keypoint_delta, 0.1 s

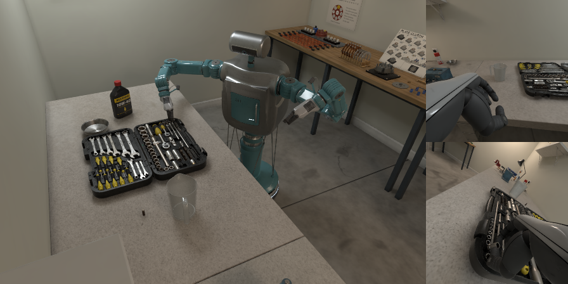R -229 905 1512, 13 99 -2, 16 -4 -99, 2, tips 18 34 106, 18 57 108, 6 45 65. L 319 668 1118, -47 79 39, 63 0 77, 5, tips 18 -32 107, 18 -61 108, 6 -44 74. Base. Camera 1807, 0 57 82, 100 -1 0

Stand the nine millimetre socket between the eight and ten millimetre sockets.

R502506500501500496499500504t500503499i500496498m500500500 L500500500497500496503500503t500500500i500501500m500500500 B500500500
